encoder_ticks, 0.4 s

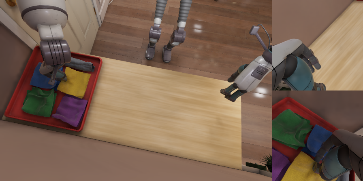R joints 133 59 -122 86 76 -84 124, 757 -550 60, 2 19 -98, -10 -98 -19, 0, tips 24 54 151, 29 75 153, 5 67 154. L joints 145 55 -121 114 77 -49 43, 720 198 177, -7 3 -100, -92 38 7, 40, tips 21 -28 153, 30 -88 154, 6 -88 154. Torso joints 401. Base. Camera 980 -177 765, -29 -1 -96, -14 99 3
3561,2724,663,3027,2908,1089,3459,0,24,54,151,29,75,153,5,67,154,3696,2673,675,3350,2920,1489,2540,40,21,-28,153,30,-88,154,6,-88,154,401,0,0,2048

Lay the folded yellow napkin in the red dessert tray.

3553,2718,657,3022,2894,1086,3470,1,26,80,138,29,59,147,6,56,149,3696,2673,675,3350,2920,1489,2540,40,22,-27,153,30,-89,154,6,-89,154,401,0,0,2048
